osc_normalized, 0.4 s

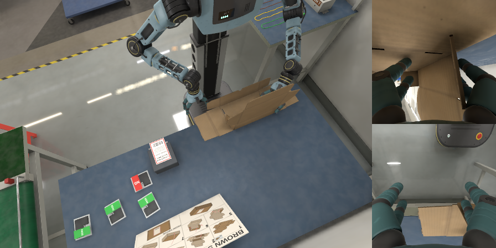R 266 -247 825, 12 2 -99, -2 100 2, 105, tips 19 -60 131, 19 61 131, -19 60 131, -19 -60 132. L 428 106 835, 45 -67 -59, 87 48 12, 76, tips 18 47 131, 19 -46 131, -19 -47 131, -19 47 131. Base. Camera 764 -430 1811, -39 9 -92, 37 93 -7

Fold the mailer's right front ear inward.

[0.318, 0.173, -0.009, -0.006, 0.104, -0.001, -0.87, 0.000, 0.000, 0.000, 0.000, 0.000, 0.000, 0.000, 0.000, 0.000, 0.000, 0.000, 0.000, 0.002, 0.000, -0.001, 0.000, 0.000, 0.000, -0.43, -0.001, 0.006, 0.000, 0.000, 0.000, 0.000, 0.000, 0.000, 0.000, 0.000, 0.000, 0.000, 0.000, 0.000, 0.000]
